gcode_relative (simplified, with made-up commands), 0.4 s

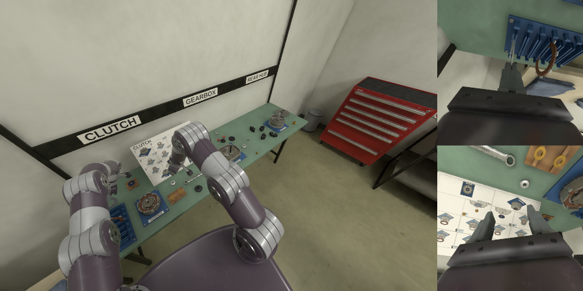R 584 -47 170, 44 11 -89, -60 77 -20, 69. L 588 329 139, -6 49 -87, -98 -19 -4, 2. Base. Camera 16 -36 893, 61 -32 -72, -47 -88 0

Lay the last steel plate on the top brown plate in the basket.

T1 G91 G1 X-0.1 Y-0.5 Z-0.1
T2 G91 G1 X-5.6 Y-56.5 Z37.7 A2.6 B-14.5 C0.9 S0.3
